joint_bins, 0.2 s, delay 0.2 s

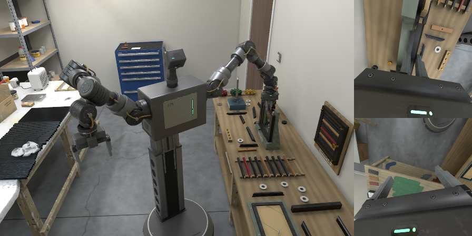R joints -5 140 7 97 -80 49 107, 379 -538 1357, 0 0 -100, 0 100 0, 110. L joints 26 124 -90 94 -22 33 -131, 98 754 1058, 14 -8 -99, -50 -86 0, 13. Torso joints 845. Base. Camera 1284 -655 2001, -76 42 -49, 50 86 -5

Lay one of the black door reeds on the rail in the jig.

127 128 128 127 128 128 128 255 140 113 112 121 133 119 127 0 128 128 128 128
